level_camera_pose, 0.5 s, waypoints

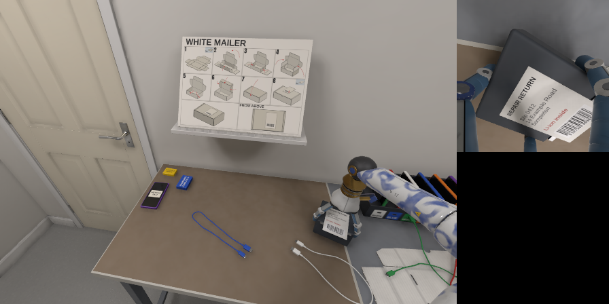R 399 656 463, 0 100 0, -49 0 -87, 120, tips 0 -60 150, 66 31 148, -65 30 148. Base. Camera 720, 0 60 80, 100 0 0
R600664366500600500451500413120t500500500i500500500m500500500 B500500500

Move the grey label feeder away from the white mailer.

R597660388500600500451500413105t500527498i450477500m550478499
